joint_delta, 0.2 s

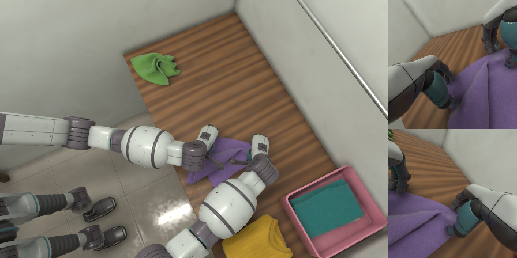R joints 60 16 -40 54 58 -53 -29, 872 -95 23, -1 5 -100, 74 67 2, 50, tips 22 23 153, 30 94 155, 6 93 154. L joints 42 3 -41 82 -18 -95 83, 726 9 23, 5 -2 -100, -67 -74 -2, 50, tips 21 -22 153, 30 -93 154, 5 -93 154. Torso joints 536. Base. Camera 529 -256 1148, 14 30 -94, 90 -43 0

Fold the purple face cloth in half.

R501499500498501501498497t500503500i500497500m500499500 L500500500499500501500498t500498500i500501500m501501500
